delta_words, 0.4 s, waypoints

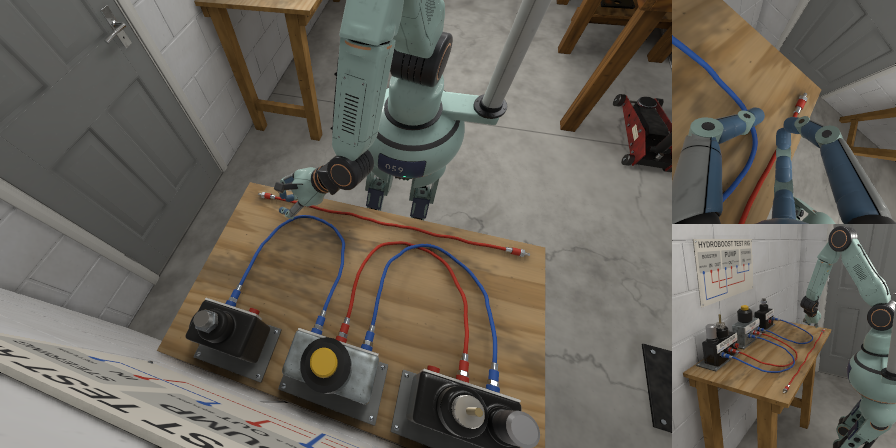R -186 663 468, -70 69 21, 19 -10 98, 18, tips 0 -34 146, 7 4 147, -8 4 147. Base. Camera 1631, -7 86 50, 100 8 0

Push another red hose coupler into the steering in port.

R left 24 down 25 away 55 tipaway 1 cw 12 tipright 1 close 1t500500499i499500500m500500500 B500500500
